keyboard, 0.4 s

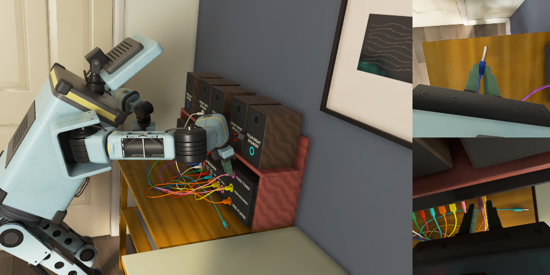R 146 607 1366, 34 93 15, 40 0 -92, 21. L -263 701 1855, -3 93 37, 100 0 9, 11. Base. Camera 1537, 3 33 94, 100 -9 0

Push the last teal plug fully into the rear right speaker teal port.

R> a10 r22 s44 e10 z4 L> d26 r45 w8 e16 x11
